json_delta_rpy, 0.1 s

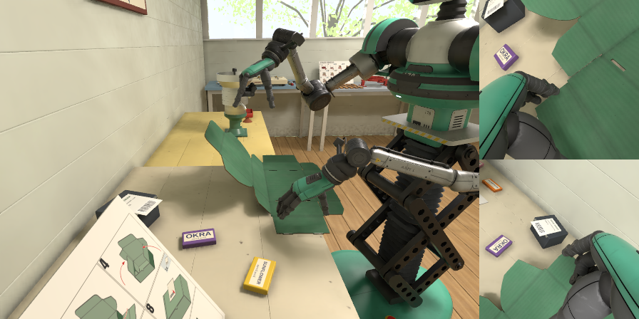R 577 -65 307, 9 21 -97, 99 12 12, 71, tips 16 -12 123, 15 104 124, 6 44 74, -10 40 66, -22 39 60. L 486 124 43, -5 -10 -99, -93 36 1, 96, tips 16 12 123, 21 -104 125, 3 -112 126, -12 -107 122, -28 -104 102. Base. Camera 796 695 470, -20 -90 -40, -97 23 -1

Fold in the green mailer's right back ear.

{"right": {"grip": 0.75}, "left": {"middle": {"middle_x": 0.2, "middle_y": 0.3, "middle_z": -1.0}}}
